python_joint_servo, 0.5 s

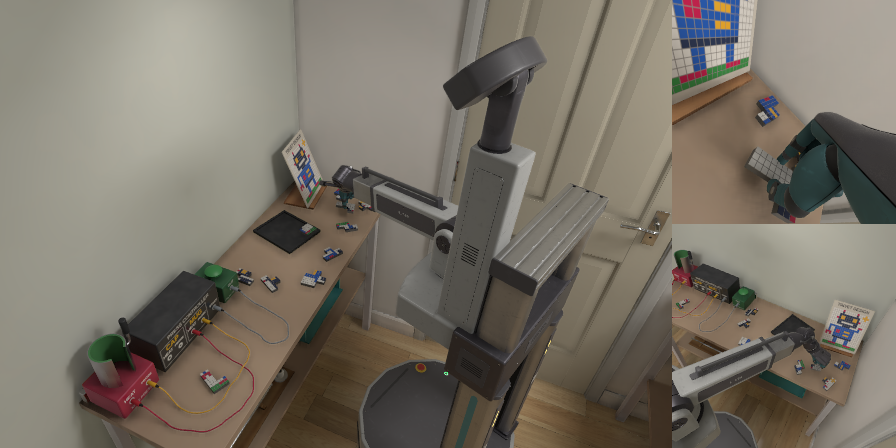R joints 9 80 86 -34 -60 65, 664 -182 54, 0 -1 -100, 47 -88 1, 4, tips 15 28 122, 17 63 122, 7 32 78, -8 29 70, -16 31 61. Torso joints 703. Base. Camera -411 1045 1227, 53 -58 -62, -73 -68 1
arm.servo_j([0.162, 1.394, 0.086, -0.593, -1.051, 1.129])
arm.gripper.move(0.004)
arm.move_thumb(0.015, 0.028, 0.122)
arm.move_index(0.017, 0.063, 0.122)
arm.move_middle(0.007, 0.032, 0.078)
arm.move_ring(-0.008, 0.029, 0.070)
arm.move_little(-0.016, 0.031, 0.061)
torso.move(0.703)
base.move(0.000, 0.000, 0.000)

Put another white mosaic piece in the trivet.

arm.servo_j([0.134, 1.400, 0.072, -0.302, -0.813, 0.509])
arm.gripper.move(0.000)
arm.move_thumb(0.017, 0.050, 0.114)
arm.move_index(0.020, 0.042, 0.116)
arm.move_middle(0.007, 0.031, 0.071)
arm.move_ring(-0.008, 0.028, 0.064)
arm.move_little(-0.016, 0.031, 0.058)
